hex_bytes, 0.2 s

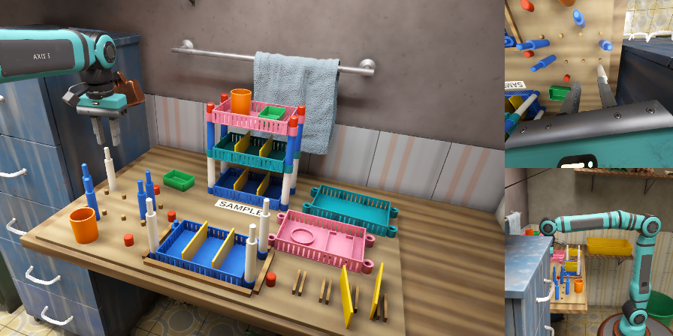R -359 372 797, 1 100 0, -99 1 16, 32. Camera 563, 2 48 88, 100 -5 0

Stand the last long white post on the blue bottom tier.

74F8B884C800800800B5A
